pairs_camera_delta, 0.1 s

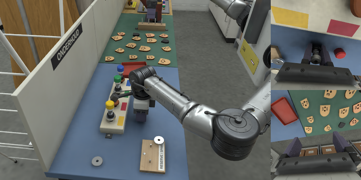R 82 -394 1116, -1 79 61, 11 -60 79, 94. L 23 97 841, -1 80 61, 10 -60 79, 24. Camera 608, 1 -79 -61

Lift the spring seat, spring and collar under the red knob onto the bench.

R: position x=+0 y=+0 z=+0 | L: position x=-1 y=+4 z=+3 rotation rx=+0.0 ry=-0.1 rz=+0.1 grip=-23
